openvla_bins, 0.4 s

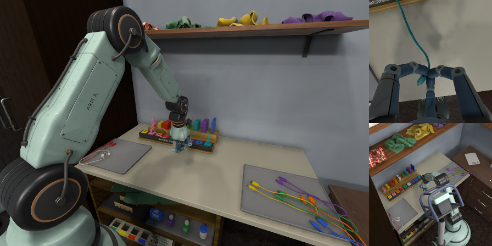R -15 134 826, 6 85 52, 47 43 -77, 3, tips 0 -14 132, 0 1 132, -11 6 131. Base. Camera 551, 0 -92 -40

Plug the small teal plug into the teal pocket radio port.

161 75 109 173 136 89 0 128 128 128 128 128 128 128 128 128 128 128 128
